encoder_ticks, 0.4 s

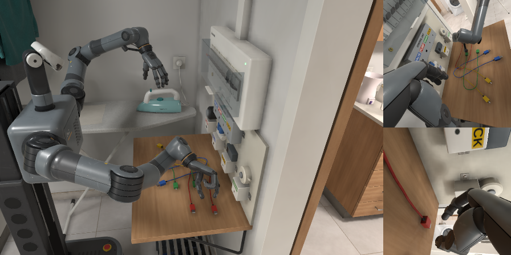R joints 77 48 -91 100 30 -105 72, 632 -214 63, -2 -72 -69, 96 -21 19, 18, tips 17 22 124, 26 70 125, 6 44 75, -13 40 67. L joints 71 112 -36 116 133 -78 -18, 450 298 335, 2 7 -100, -60 80 4, 96, tips 17 13 122, 29 -106 123, 6 -107 125, -18 -107 121. Torso joints 593. Base. Camera 420 -981 815, 15 85 -50, 99 -16 3
2924,2591,1017,3184,2391,855,2870,18,17,22,124,26,70,125,6,44,75,-13,40,67,2859,3323,1643,3373,3565,1163,1839,96,17,13,122,29,-106,123,6,-107,125,-18,-107,121,593,0,0,2048

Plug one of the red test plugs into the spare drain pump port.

2919,2588,1013,3169,2386,871,2868,18,17,22,124,25,70,125,6,44,75,-13,41,67,2859,3322,1643,3372,3565,1162,1840,96,17,13,122,29,-106,123,6,-107,125,-18,-107,121,593,0,0,2048
